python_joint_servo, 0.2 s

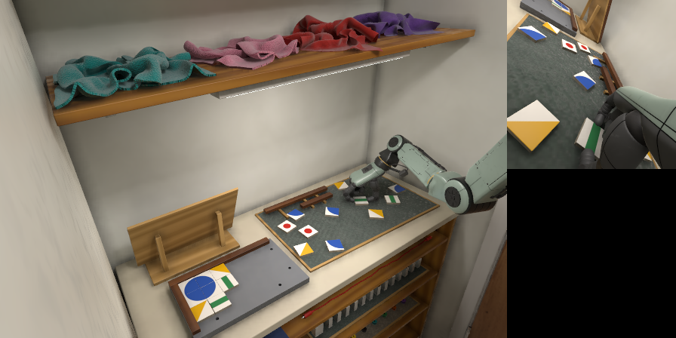R joints 18 22 73 36 -87 -78, 626 -48 7, 1 0 -100, 50 87 1, 26, tips 22 26 130, 22 90 131, 8 52 85, -14 49 76. Torso joints 712. Camera -152 783 769, 79 -38 -48, -46 -89 -6
arm.servo_j([0.318, 0.377, 1.282, 0.635, -1.516, -1.361])
arm.gripper.move(0.026)
arm.move_thumb(0.022, 0.026, 0.130)
arm.move_index(0.022, 0.090, 0.131)
arm.move_middle(0.008, 0.052, 0.085)
arm.move_ring(-0.014, 0.049, 0.076)
torso.move(0.712)

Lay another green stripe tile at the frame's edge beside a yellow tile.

arm.servo_j([0.319, 0.375, 1.281, 0.632, -1.519, -1.363])
arm.gripper.move(0.012)
arm.move_thumb(0.022, 0.031, 0.127)
arm.move_index(0.023, 0.081, 0.128)
arm.move_middle(0.008, 0.052, 0.082)
arm.move_ring(-0.014, 0.049, 0.074)
